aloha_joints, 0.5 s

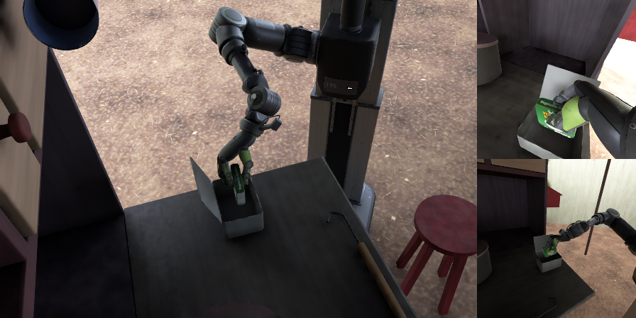R joints 136 49 47 106 -110 -64 125, 593 -173 1038, 42 29 -86, 56 -83 0, 19, tips 16 32 113, 24 68 113, 6 67 114, -11 66 111, -28 65 100. Torso joints 751. Camera 1245 135 1877, -63 -29 -72, -35 94 -7
[2.373, 0.850, 0.829, 1.844, -1.925, -1.121, 2.184, 0.23, 0.016, 0.032, 0.113, 0.024, 0.068, 0.113, 0.006, 0.067, 0.114, -0.011, 0.066, 0.111, -0.028, 0.065, 0.100, 0.751]

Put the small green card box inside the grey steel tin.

[2.234, 0.810, 0.787, 1.835, -2.032, -1.072, 2.279, 0.06, 0.018, 0.046, 0.109, 0.025, 0.062, 0.113, 0.006, 0.065, 0.114, -0.011, 0.062, 0.111, -0.028, 0.065, 0.100, 0.752]
